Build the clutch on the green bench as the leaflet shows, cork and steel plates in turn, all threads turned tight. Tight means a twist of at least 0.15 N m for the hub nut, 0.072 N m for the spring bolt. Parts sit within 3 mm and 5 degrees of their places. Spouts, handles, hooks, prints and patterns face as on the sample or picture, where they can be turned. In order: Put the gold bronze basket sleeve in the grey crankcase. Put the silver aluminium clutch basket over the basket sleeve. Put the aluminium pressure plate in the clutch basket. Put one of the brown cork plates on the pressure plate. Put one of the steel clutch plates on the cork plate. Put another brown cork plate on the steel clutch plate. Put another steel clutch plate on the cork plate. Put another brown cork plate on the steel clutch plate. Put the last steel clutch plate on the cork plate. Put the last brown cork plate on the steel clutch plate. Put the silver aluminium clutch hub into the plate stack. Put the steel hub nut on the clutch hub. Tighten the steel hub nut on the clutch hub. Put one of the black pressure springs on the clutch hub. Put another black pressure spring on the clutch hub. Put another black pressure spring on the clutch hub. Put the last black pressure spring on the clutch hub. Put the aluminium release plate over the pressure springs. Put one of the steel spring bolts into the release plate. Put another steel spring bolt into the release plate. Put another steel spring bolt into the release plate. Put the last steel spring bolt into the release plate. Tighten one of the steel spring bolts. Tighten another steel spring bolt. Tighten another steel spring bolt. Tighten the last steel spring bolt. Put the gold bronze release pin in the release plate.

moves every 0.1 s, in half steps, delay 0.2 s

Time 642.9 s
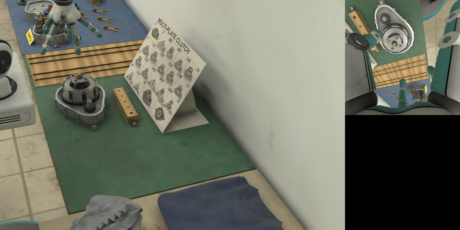C536 R415698623500600499436500577134t500425647i612464630m544561647r456561647l388464629e380580545

hold
Rt500496500
Rm500501501
R500498497
hold
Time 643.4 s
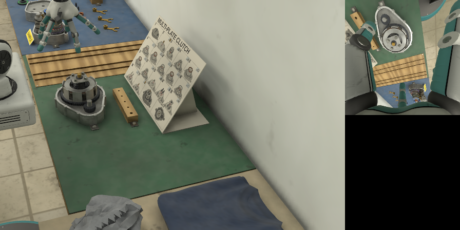C536 R414695622501600500436501577158t500412647i612464630m553572646r447573646l388464629e379579542

hold
hold
hold
hold
hold
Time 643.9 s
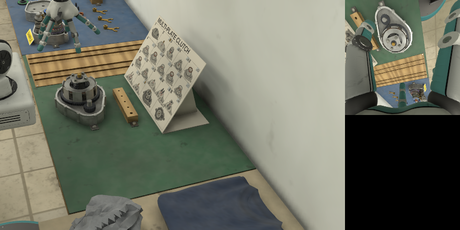C536 R414695622501600500436501577158t500410647i612464630m553573647r447573646l388464629e379579542

hold
hold
hold
hold
hold
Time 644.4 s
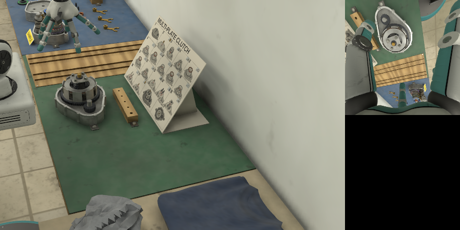C536 R414695622501600500436501577158t500410647i612464630m553573647r447573646l388464629e379579542

done
